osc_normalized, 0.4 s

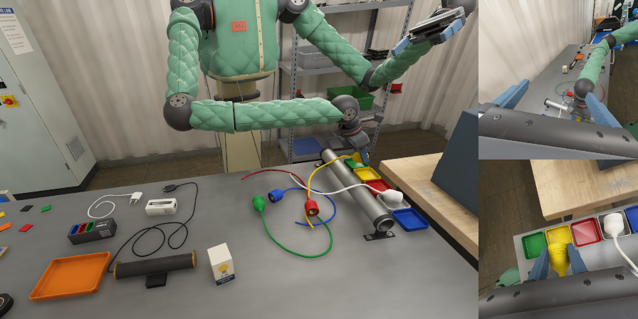R 718 211 96, 10 46 -88, 98 -22 0, 35. L 736 291 448, 32 -89 -33, -91 -19 -38, 110. Camera 1271 -373 571, -81 20 -54, 29 95 -8

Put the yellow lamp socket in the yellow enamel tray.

[0.056, 0.207, -0.247, 0.004, -0.002, 0.006, 0.48, 0.005, -0.001, -0.003, 0.000, 0.000, -0.001, -1.00]
